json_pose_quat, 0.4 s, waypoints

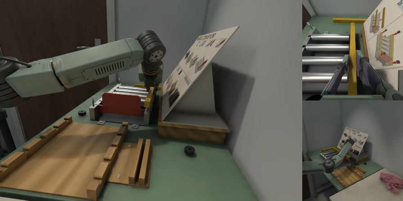R 867 183 87, -3 71 -70, 100 4 0, 17. Base. Camera 932 -431 268, -10 93 -36, 99 13 7
{"arm": {"position": [0.867, 0.183, 0.087], "rotation": [0.280, -0.638, -0.665, -0.269], "gripper": 0.017}, "base": [0.000, 0.000, 0.000]}

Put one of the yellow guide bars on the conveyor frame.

{"arm": {"position": [0.869, 0.183, 0.086], "rotation": [0.280, -0.637, -0.668, -0.263], "gripper": 0.008}}
